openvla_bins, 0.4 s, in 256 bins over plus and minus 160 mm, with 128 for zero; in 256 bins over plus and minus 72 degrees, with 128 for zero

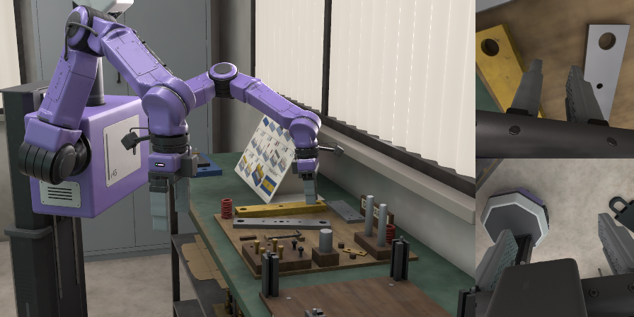R -121 103 1134, 0 97 25, -27 24 -93, 94. L 212 114 1769, 12 97 22, -23 24 -94, 29. Base. Camera 1404, 0 -97 -25

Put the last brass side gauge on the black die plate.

127 128 128 128 128 128 255 128 128 127 128 128 128 78 128 128 114
